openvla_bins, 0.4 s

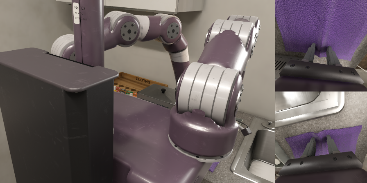R 320 235 914, -4 92 40, -59 30 -75, 38. L 183 190 1001, -5 92 40, -59 30 -75, 39. Base. Camera 579, 5 -92 -40

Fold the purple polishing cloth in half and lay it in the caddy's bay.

128 128 129 128 128 128 77 128 128 128 128 128 128 78 128 128 128
